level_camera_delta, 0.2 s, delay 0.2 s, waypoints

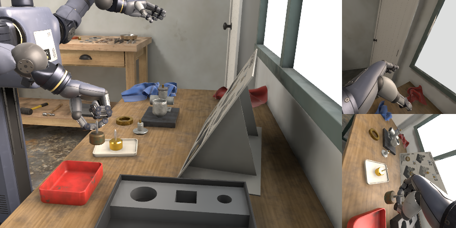R -170 291 709, 35 91 -21, 68 -9 73, 0, tips 17 36 106, 19 53 108, 6 43 68, -10 41 61, -22 40 55. L -57 51 1360, 83 50 -26, -41 23 -88, 96, tips 15 12 123, 21 -106 124, 4 -106 125, -13 -107 122, -28 -104 102. Base. Camera 396, 0 33 94, 100 -1 0

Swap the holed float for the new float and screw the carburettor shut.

R460511424500526500501t500502499i500498499m500500501r500499501l500500501 L501500500500500500500 B500500501
